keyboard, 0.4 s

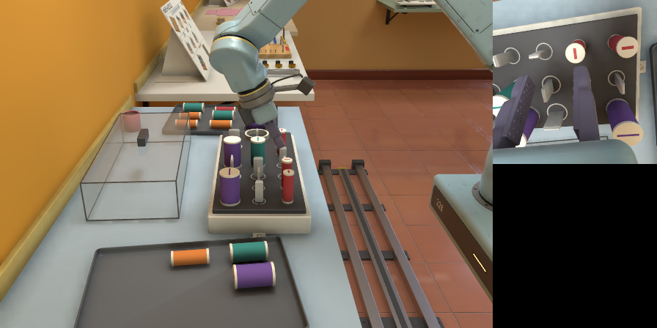R 60 359 859, 42 91 1, 6 -1 -100, 39. Base. Camera 514, 0 43 90, 100 0 0

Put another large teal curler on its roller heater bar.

> a6 f14 s81 k2 q2 j23
